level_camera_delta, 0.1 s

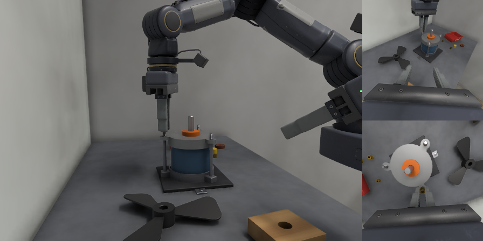R -40 104 601, 0 100 0, -19 0 -98, 11. L 187 78 420, -64 53 55, 65 0 76, 56. Base. Camera 235, 0 15 99, 100 1 0

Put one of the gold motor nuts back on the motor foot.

R500505500500500500489 B500500500
